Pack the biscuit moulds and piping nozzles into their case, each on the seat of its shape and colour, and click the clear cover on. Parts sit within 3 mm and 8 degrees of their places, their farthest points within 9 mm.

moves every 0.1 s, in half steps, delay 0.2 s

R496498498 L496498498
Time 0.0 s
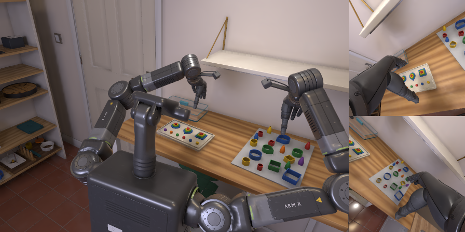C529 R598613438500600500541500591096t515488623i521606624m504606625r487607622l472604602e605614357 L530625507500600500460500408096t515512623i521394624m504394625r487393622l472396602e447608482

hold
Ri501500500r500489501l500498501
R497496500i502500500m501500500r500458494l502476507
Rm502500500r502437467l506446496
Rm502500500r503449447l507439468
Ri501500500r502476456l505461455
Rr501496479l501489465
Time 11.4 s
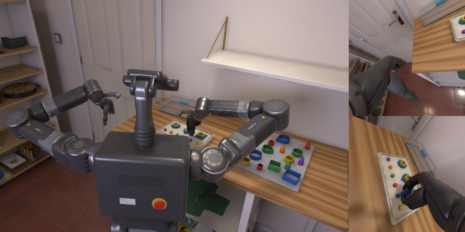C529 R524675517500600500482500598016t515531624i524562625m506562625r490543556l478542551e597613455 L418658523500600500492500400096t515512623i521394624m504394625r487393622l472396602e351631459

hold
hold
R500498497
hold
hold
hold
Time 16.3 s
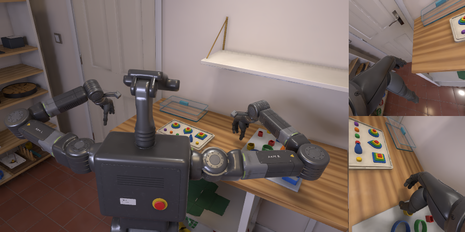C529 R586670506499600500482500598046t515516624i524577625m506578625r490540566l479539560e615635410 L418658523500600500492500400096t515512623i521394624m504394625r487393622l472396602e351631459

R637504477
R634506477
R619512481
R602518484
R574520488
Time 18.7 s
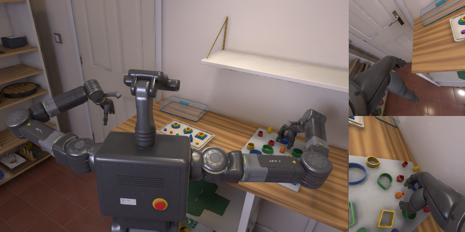C529 R639676498500600500482500598046t515516624i524577625m506578625r490540566l479539560e615638405 L419658523500600500492500400096t515512623i521394624m504394625r487393622l472396602e351631459

R497536500t500510500i500489500m500489500
R497524500t500507500i500494500m500495500
R497514500t500502500m500496500
R498506501i499498500
Rt500505498i499496498m500496498r500500498l500500499
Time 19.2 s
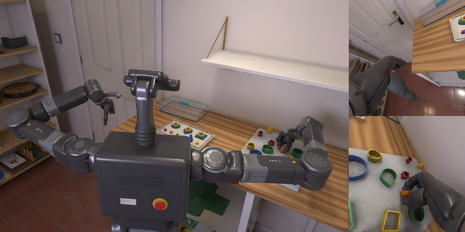C529 R639685498500600500482500598019t515529624i524563626m506563626r490540566l479539560e615638404 L419658523500600500492500400096t515512623i521394624m504394625r487393622l472396602e351631459

Rt501511497i499494498m500495498r500500497l500500497
Rl501500497
Rt500509498r500500497
Rr500500497l501501498
Rl501500498
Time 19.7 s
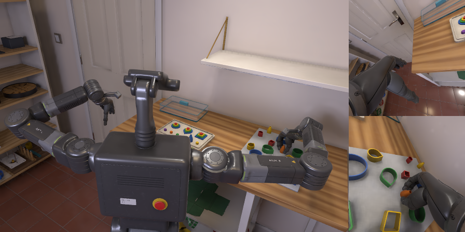C529 R639686498500600500482500598017t515530624i524561625m506562625r490540563l479540557e615638405 L419658523500600500492500400096t515512623i521394624m504394625r487393622l472396602e351631459

Rr500500497l500500498
Rl500500498
hold
Rr500501497l500501498
R499488498
R499468498
R496444501t501509498r500501499l500501499
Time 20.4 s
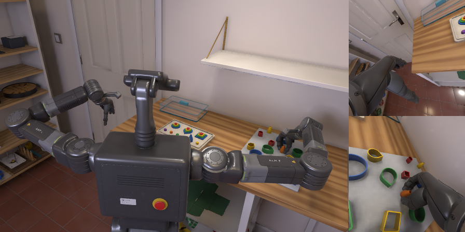C529 R639686498500600500482500598017t515529624i524561625m506562625r490540559l479540553e615638405 L419658523500600500492500400096t515512623i521394624m504394625r487393622l472396602e351631459

R492428503
R481432505
R463448508r499501499l500500499
R437468516
R413486525
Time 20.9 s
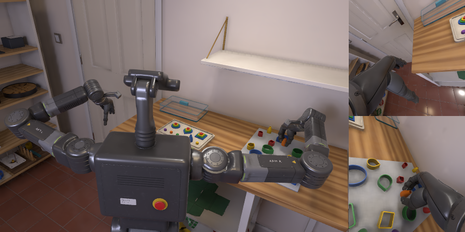C529 R638673498500600500482500598017t515530624i524561625m506562625r490541557l478542552e615637405 L419658523500600500492500400096t515512623i521394624m504394625r487393622l472396602e351631459

R389496530
R375498534
R367498535
R364498537t501511497i499495499m500495498r500501500
R366500536t501512497i499494499m499494498
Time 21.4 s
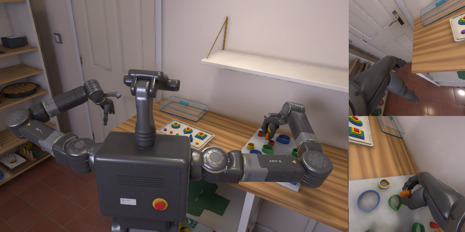C529 R615669504500600500482500598017t515530624i524561625m506562625r490542556l478542551e615637406 L419658523500600500492500400096t515512623i521394624m504394625r487393622l472396602e351631459

R364500537t501513496i499493498e497472555 Le498500501
R363500535t500508498i499495499m500496499e492468565
R366498536e486462577
R366500536i499495498m500496498e481462586
R366496536t500509498
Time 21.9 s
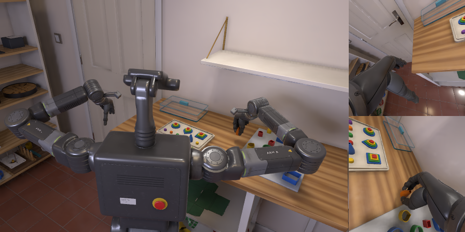C529 R581669514500600500482500598016t515530624i524561626m506562625r490543556l478542551e614631418 L419658523500600500492500400096t515512623i521394624m504394625r487393622l472396602e351631459

R366498536
R365500534
R367500535e441460604
R367500535
R366498536
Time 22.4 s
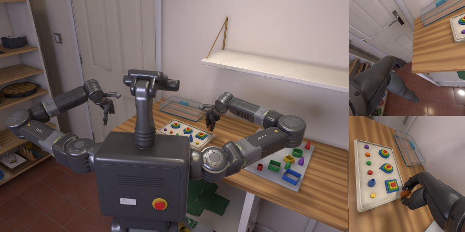C529 R546670523500600500482500598017t515530624i524561625m506562625r490543556l478542551e606622443 L418658523500600500492500400096t515512623i521394624m504394625r487393622l472396602e351631459

R369500533
R378498532e411482584
R392500528e416482568
R415510521e431492551
R440526514t501510497
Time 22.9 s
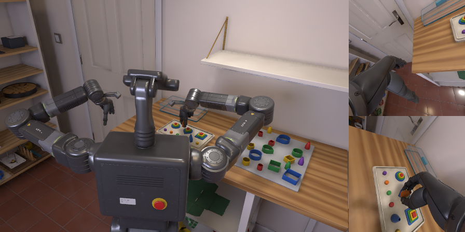C529 R512670532500600499482501598016t515530624i524561625m506562625r490543556l478542551e585615468 L418658523500600500492500400096t515512623i521394624m504394625r487393622l472396602e351631459

R466538509
R487544503
R499534498
R502516496
hold
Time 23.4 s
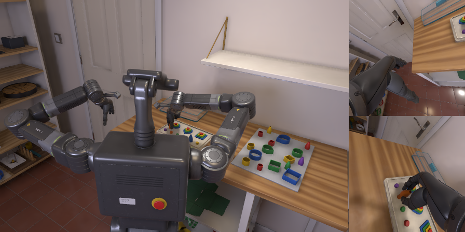C529 R498677536500600500482500598016t515530624i524561625m506562625r490543556l478542551e573616478 L418658523500600500492500400096t515512623i521394624m504394625r487393622l472396602e351631459

hold
R502498499
hold
hold
hold
hold
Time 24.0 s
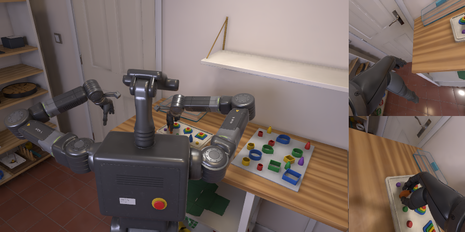C529 R498680536500600500482500598016t515530624i524561625m506562625r490543556l478542551e573618478 L418658523500600500492500400096t515512623i521394624m504394625r487393622l472396602e351631459

R505498496
R506498495
hold
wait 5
R502508496
R502518496
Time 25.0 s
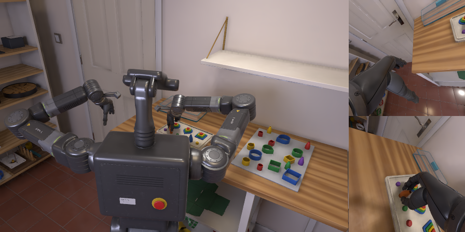C529 R498680536500600500482500598016t515530624i524561625m506562625r490543556l478542551e574618478 L418658523500600500492500400096t515512623i521394624m504394625r487393622l472396602e351631459

R502520496
R500514497
R500508497
hold
hold
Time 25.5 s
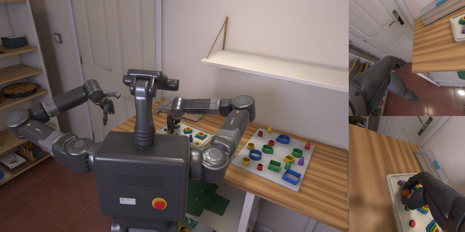C529 R498684536500600500482500598016t515530624i524561625m506562625r490543556l478542551e574620478 L418658523500600500492500400096t515512623i521394624m504394625r487393622l472396602e351631459

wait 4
R502496499t500505499i499497500m500498500
Rt499500500i500499500m500499500
Rt500499500i500501500m500501500
Rt500498500i500502500m500502500
Rt500498500i500503500m500503500
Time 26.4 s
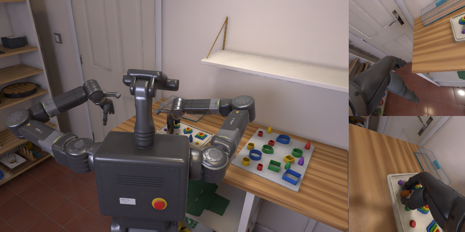C529 R498684536500600500482500598018t515529624i524562626m506562626r490543556l478542551e574620478 L418658523500600500492500400096t515512623i521394624m504394625r487393622l472396602e351631459

R503494498t500498500i500503500m500503500
R503484498t500492500i500509500m500509500r500498503l500499503e496484498
R503470498t500488500i500513500m500513500r500497504e500480497
R502450496t500491500r500498506l501498506e501474492
R508438494t500495500l501500504e507472487
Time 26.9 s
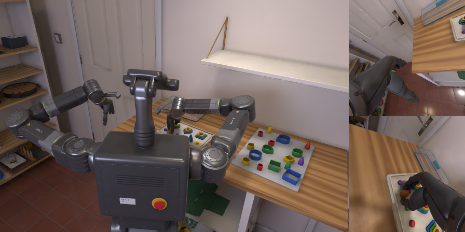C529 R498683536500600500482500598027t515525624i524567626m506567625r490542557l478541551e574619478 L418658523500600500492500400096t515512623i521394624m504394625r487393622l472396602e351631459

R524436489l500500503
R547454482500498500500r500500502l500500502
R574474471r500500502
R599490461500498500500r500500502
R618500454500496500500r500500502l501500501e593516415
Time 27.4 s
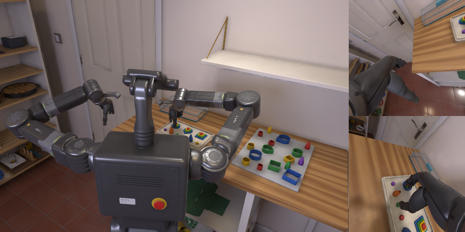C529 R501671534500600500482500598047t515516624i524577626m506578626r490540563l478540557e578613473 L418658523500600500492500400096t515512623i521394624m504394625r487393622l472396602e351631459

R629500448r500500502e597522397
R632500445500496500500e590530387
R634500444500496500500l500499501e579540380
R634500447500494500500e567542375
R634502447
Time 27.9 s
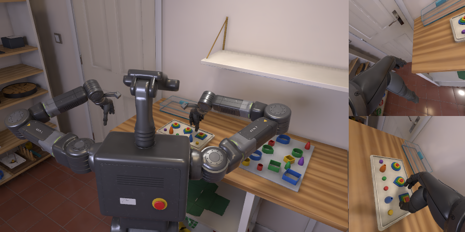C529 R532669522500600500479500598047t515516624i524577626m506578626r490540566l479540559e601618451 L418658523500600500492500400096t515512623i521394624m504394625r487393622l472396602e351631459

R634500447497496500500
R635500446499494498500
R635500446499494498500
R634500447499494498500
R631500447
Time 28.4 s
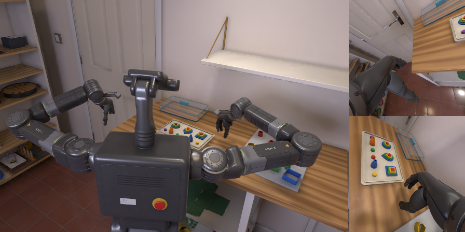C529 R566670509500600500475500597047t515516624i524577626m506578626r490540566l478539560e614631419 L418658523500600500492500400096t515512623i521394624m504394625r487393622l472396602e351631459

R632500448500496500500
R632502448500494500500e490532442
R632502448499494498500e493528458
R632500448499494498500e494524472
R632500448
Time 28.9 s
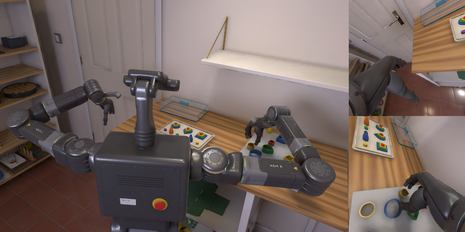C529 R601670495499600500471499596047t515516624i524577626m506578626r490540566l478539560e614641398 L418658523500600500492500400096t515512623i521394624m504394625r487393622l472396602e351631459

R632502448499496498500
R629506451500496497500
R617512455500496497500
R601518460
R574520471499498498500
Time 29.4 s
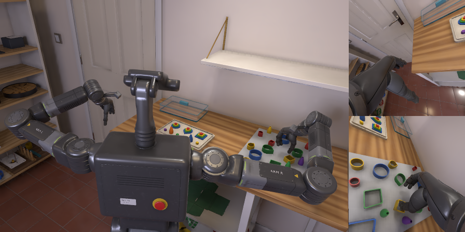C529 R635671482499600501467499594047t515516624i524577626m506578626r490540566l478539560e613644394 L419658523500600500492500400096t515512623i521394624m504394625r487393622l472396602e351631459

R549516482
R524508492
hold
hold
hold
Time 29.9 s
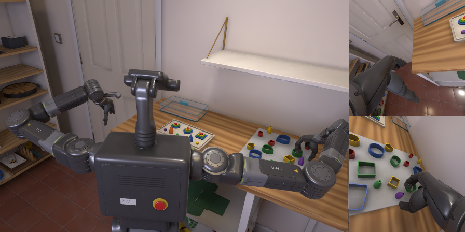C529 R653676475499600501465499594047t515516624i524577626m506578626r490540566l478539560e614641397 L419658523500600500492500400096t515512623i521394624m504394625r487393622l472396602e351631459

hold
R498498501
R495498504
hold
hold
hold
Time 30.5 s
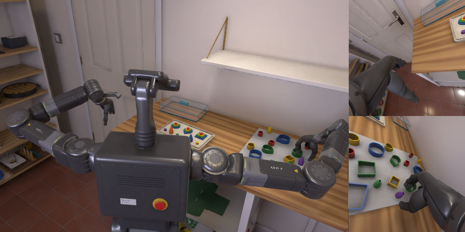C529 R652676475500600500466500594047t515516624i524577626m506578626r490540566l478539560e614641397 L419658523500600500492500400096t515512623i521394624m504394625r487393622l472396602e351631459

hold
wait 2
R497518502t500506500i500494500m500494500
R497536502t500511500i500488500m500488500
R498542501t500512500i500487500m500488500
R498534501t500511500i500494500m500489500
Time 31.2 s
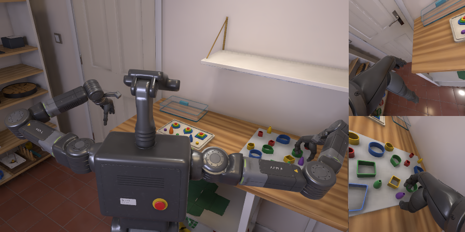C529 R652679476500600500466500594041t515518624i524574626m506575626r490540566l478539560e614641397 L419658523500600500492500400096t515512623i521394624m504394625r487393622l472396602e351631459

R497524500t500503500i500494500m500494500
R497514500t500503500m500496500
Rt500500499i499498499m500499499
Rt501506499i499498499m500498499r500500499l500500499
Rt501510497i499496498m500496498r500500497l501500497
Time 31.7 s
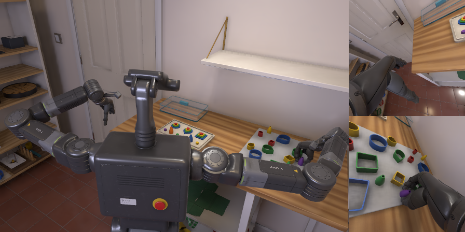C529 R652686475500600500466500594019t515529624i524563626m506562626r490540566l478539560e614642396 L419658523500600500492500400096t515512623i521394624m504394625r487393622l472396602e351631459

hold
Rt501509498i499494499m500496499r500500497l501501497
Rr500500497l501501497
hold
Rr500500497l500500498
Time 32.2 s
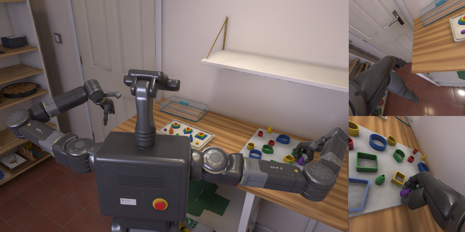C529 R652686475500600500466500594016t515531624i524563626m506561625r490540563l479539556e614642396 L419658523500600500492500400096t515512623i521394624m504394625r487393622l472396602e351631459

Rr500501497l500500498
hold
Rr500501497l500501498
R498488501
R498468501
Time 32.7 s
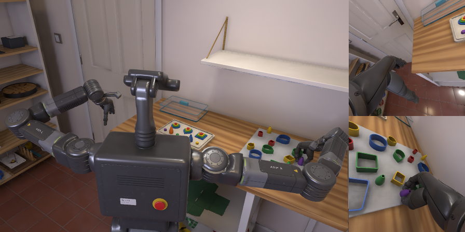C529 R652686475500600500466500594016t515530624i524563626m506561625r490541559l479540553e614642396 L419658523500600500492500400096t515512623i521394624m504394625r487393622l472396602e351631459

R496444501r500501499l500501499
R492428503
R481430508
R464448515r499501499e498504504
R438470525e498512494
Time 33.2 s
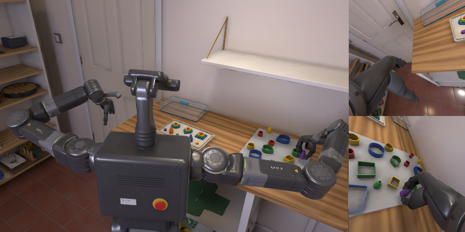C529 R652675476500600500466499594016t515530624i524563626m506561625r490542556l478541551e614641397 L419658523500600500492500400096t515512623i521394624m504394625r487393622l472396602e351631459

R414486536
R392496543
R378500549
R371500552
R369498553t501511497i499493498m500495498r500501500
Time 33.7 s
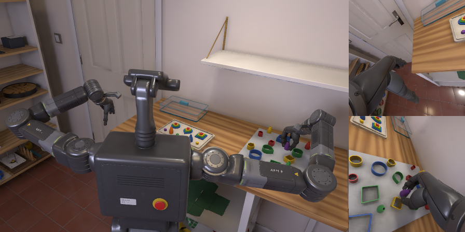C529 R632669484500600500466500594016t515530624i524563626m506561625r490542556l478542551e614643395 L419658523500600500492500400096t515512623i521394624m504394625r487393622l472396602e351631459

R371498552t501513496m500494497
R371498552t501510497i499494498m500496498
R371500552t501511497i499493498m500495498
R369500553t501510497m500496498
R371500552t501508498i499495498m500497499
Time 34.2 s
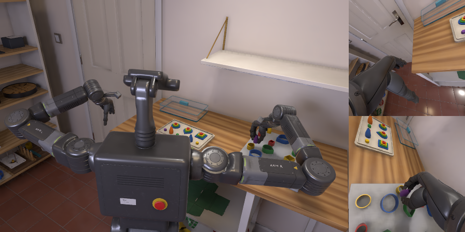C529 R599670497500600500466500594016t515531624i524563626m506560625r490543556l478542551e614639399 L419658523500600500492500400096t515512623i521394624m504394625r487393622l472396602e351631459

R372498554
R369498553e491456593 Le498500501
R371498552e482450600
R372498551t501510497i499494498m500496498e472448605
R372500551500500500500t501508498i500495499
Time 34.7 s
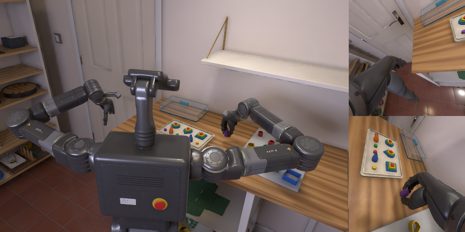C529 R566670511500600500465500594016t515530624i524563625m506560625r490543556l478542551e614631419 L419658523500600500492500400096t515512623i521394624m504394625r487393622l472396602e351631459

R371498552t501509498i500494499
R371498552i499495499m500497499
R372498551t501510497i499494498m500496498e428462609
R374500550t502512497e418466604
R372498551t502513496i499493498m499495498e409472598
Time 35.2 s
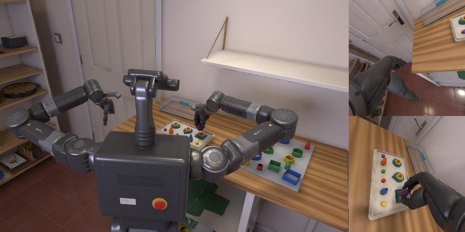C529 R533670525501600499465501594016t515530624i524563626m506560625r490543556l478542551e603620448 L418658523500600500492500400096t515512623i521394624m504394625r487393622l472396602e351631459

R372498551e403486593
R380500548e400486580
R395498541m500495498
R418510531
R442524523
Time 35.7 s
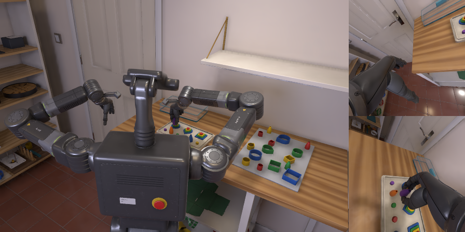C529 R501671538501600499465501594015t515531624i524563626m505560625r490543556l478542551e580613473 L418658523500600500492500400096t515512623i521394624m504394625r487393622l472396602e351631459

R467540513t501510497m500496498
R486546505t501507498i499494498m500497499
R498534501
R502516499
R502502496
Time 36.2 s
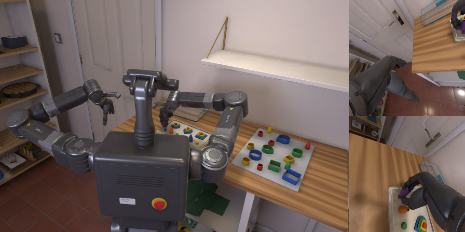C529 R489678542501600499465501594015t515531624i524563626m506560624r490543556l478542551e567617481 L418658523500600500492500400096t515512623i521394624m504394625r487393622l472396602e351631459

hold
hold
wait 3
R505498496
hold
R505498496
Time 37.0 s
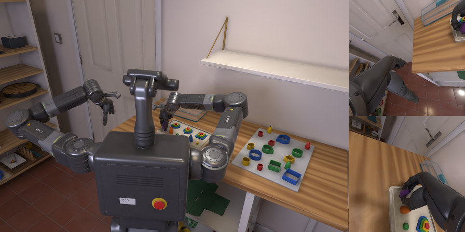C529 R489680542500600500465500594016t515530624i524563625m506560625r490543556l478542551e567618482 L418658523500600500492500400096t515512623i521394624m504394625r487393622l472396602e351631459

hold
hold
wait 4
R504506499
R506516498
R508520497
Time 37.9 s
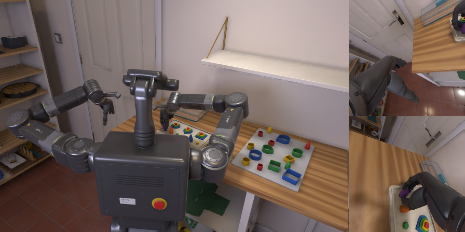C529 R490680542500600500465500594016t515530624i524563625m506560625r490543556l478542551e567618481 L418658523500600500492500400096t515512623i521394624m504394625r487393622l472396602e351631459

R505516496e500500500
Re500500500
hold
R502498499
hold
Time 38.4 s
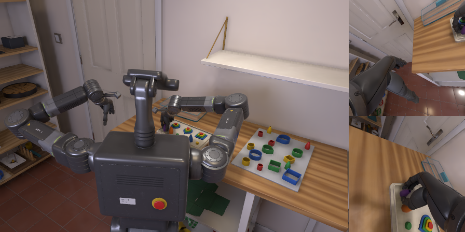C529 R491684542500600500465500594016t515530624i524563625m506560625r490543556l478542551e568619482 L418658523500600500492500400096t515512623i521394624m504394625r487393622l472396602e351631459

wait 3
R500496497t501504499i499497499m500499499
Rt501500500i500499500m500499500
Rt500499500i500501500m500501500
Rt500499500i500502500m500502500
Rt500498500i500503500m500503500
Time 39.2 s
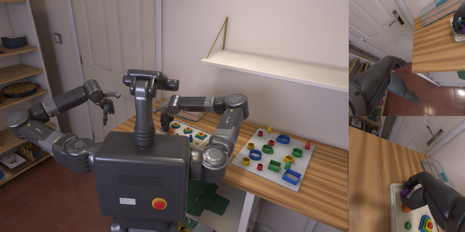C529 R491684542500600500465500594017t515530624i524563625m506560625r490543556l478542551e568620482 L418658523500600500492500400096t515512623i521394624m504394625r487393622l472396602e351631459

R502494499t500497500i500503500m500503500
R502484499t500492500i500508500m500510500r500498503l500499503
R503470498t500488500i500511500m500514500r500497504
R505450496i499510500m500512501r500498507l501498506
R508436494e504470489
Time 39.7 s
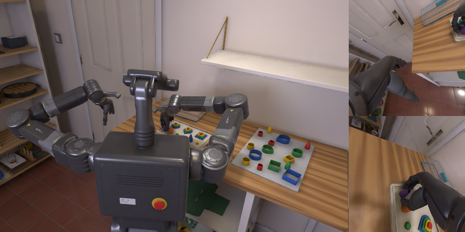C529 R490683542500600500465500594026t515525624i525568625m506565625r490543557l478541552e568619482 L418658523500600500492500400096t515512623i521394624m504394625r487393622l472396602e351631459

R521438488t500498500m500503500r500500504l500500503e520468480
R540452479l500500502e535476473
R564474465500498500500r500500502l500500502e559492462
R587488453r500500502e580500446
R609500441500498500500e594510429
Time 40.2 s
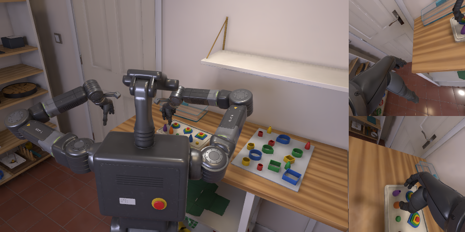C529 R494670540500600500465500594047t515516624i524578626m506578625r490540564l478540558e572613478 L418658523500600500492500400096t515512623i521394624m504394625r487393622l472396602e351631459

R619502435e602518413
R624498434500498500500e601524399
R627500432e593526388
R627502432497498500500
R625500433497496500500
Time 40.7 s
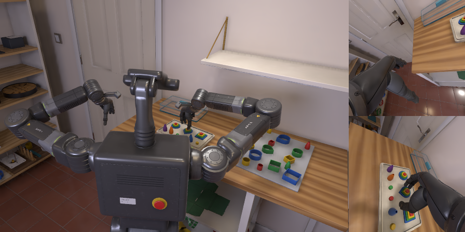C529 R521669526500600501464499593047t515515624i524578626m506578625r490540566l478539559e595616458 L418658523500600500492500400096t515512623i521394624m504394625r487393622l472396602e351631459

R625500433
R625500433500498500500
R624500432500498500500
R624500432
R624500434499496498500
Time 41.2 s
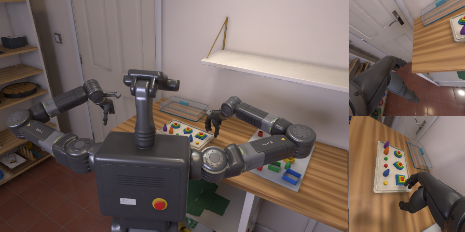C529 R550670511500600500462500592047t515515624i524578626m506578625r490540566l478539559e613627426 L418658523500600500492500400096t515512623i521394624m504394625r487393622l472396602e351631459

R624500434
R624500434e489548410
R624500434499498498500e486550423
R623500437499496498500
R623502437
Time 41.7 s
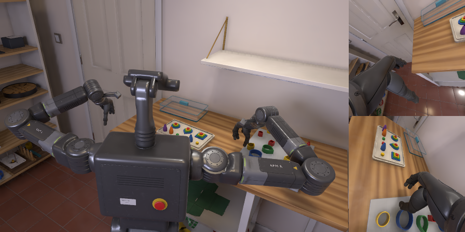C529 R585670492500600500460499592047t515515624i524578626m506578625r490540566l478539559e614641398 L418658523500600500492500400096t515512623i521394624m504394625r487393622l472396602e351631459

R622504436499498498500
R621506437e489522473
R608512444499498498500
R592520452
R567520466499498498500
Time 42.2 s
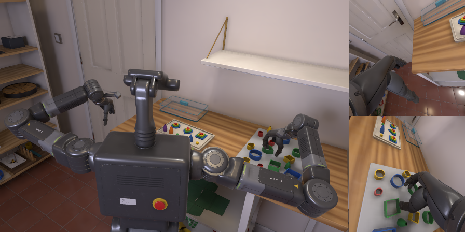C529 R617671475500600501458499591047t515515624i524578626m506578625r490540566l478539559e610649385 L419658523500600500492500400096t515512623i521394624m504394625r487393622l472396602e351631459

R546516477
R523508490
hold
hold
hold
